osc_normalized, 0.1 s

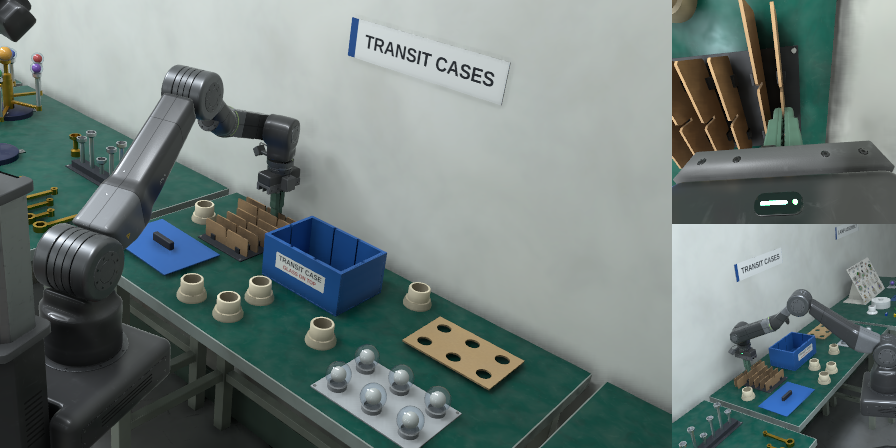R 757 -53 847, 0 0 -100, 95 -32 0, 2. Base. Camera -908 -827 1729, 84 31 -44, 39 -91 11

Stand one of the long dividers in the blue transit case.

[0.001, 0.001, 0.035, 0.000, 0.000, 0.000, 1.00, 0.000, 0.000, 0.000]
